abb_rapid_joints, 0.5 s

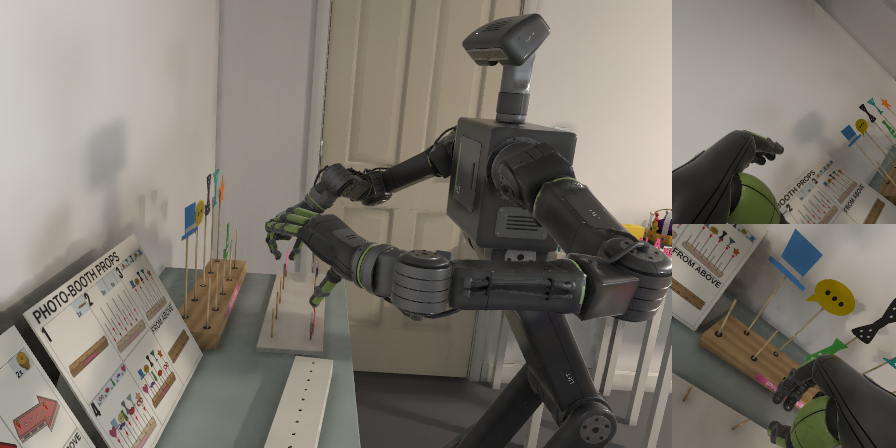R joints 50 39 -62 119 26 -90 68, 481 -136 943, 5 0 -100, 100 -6 5, 17, tips 15 31 124, 24 63 126, 6 63 125, -10 41 66, -21 39 60. L joints -28 73 30 90 163 -54 -88, 446 423 1107, 55 -56 -62, -43 44 -79, 96, tips 15 12 123, 21 -106 124, 4 -106 125, -13 -107 122, -28 -104 102. Torso joints 470. Base. Camera 452 1234 1371, -6 -97 -24, -100 5 8
T_ROB_R: MoveAbsJ [50.3,39.3,-62.1,118.8,25.9,-89.6,67.7], vmax, fine, tool0;
T_ROB_R: g_MoveTo 17.2;
T_ROB_R: Set_thumb [14.8,30.6,124.2];
T_ROB_R: Set_index [23.7,62.8,125.6];
T_ROB_R: Set_middle [5.9,62.9,125.0];
T_ROB_R: Set_ring [-9.7,40.6,65.9];
T_ROB_R: Set_little [-21.1,38.8,59.5];
T_ROB_L: MoveAbsJ [-28.0,72.9,30.3,90.1,162.7,-54.1,-87.6], vmax, fine, tool0;
T_ROB_L: g_MoveTo 96.0;
T_ROB_L: Set_thumb [15.0,12.0,123.1];
T_ROB_L: Set_index [21.1,-105.7,124.2];
T_ROB_L: Set_middle [4.0,-106.2,125.3];
T_ROB_L: Set_ring [-12.5,-106.9,121.5];
T_ROB_L: Set_little [-28.1,-104.4,102.2];
Set_torso [469.7];
Set_base [0.0,0.0,0.0];

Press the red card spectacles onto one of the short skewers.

T_ROB_R: MoveAbsJ [41.1,37.8,-71.3,126.2,11.6,-92.1,76.6], vmax, fine, tool0;
T_ROB_R: g_MoveTo 17.1;
T_ROB_R: Set_thumb [14.8,30.7,124.2];
T_ROB_R: Set_index [23.4,62.6,125.6];
T_ROB_R: Set_ring [-9.8,40.6,65.4];
T_ROB_R: Set_little [-21.0,39.5,59.5];
T_ROB_L: MoveAbsJ [-28.0,73.0,30.3,90.1,162.7,-54.0,-87.6], vmax, fine, tool0;
Set_base [0.0,-0.1,0.0];
